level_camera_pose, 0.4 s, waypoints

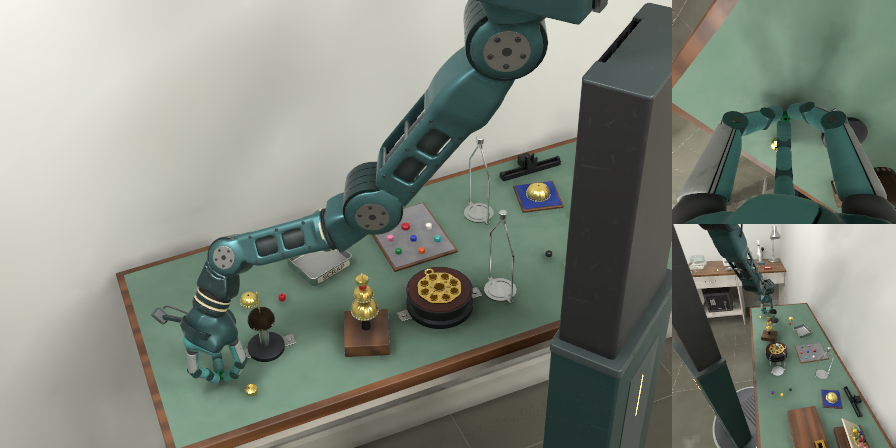R -310 1333 1179, 0 100 0, 75 0 67, 9, tips 0 -11 152, 12 7 152, -12 7 152. Base. Camera 2179, -5 65 76, 100 8 0
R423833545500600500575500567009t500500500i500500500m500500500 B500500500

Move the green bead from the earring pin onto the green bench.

R423836545500600500575500567000t500504498i494496497m505497497
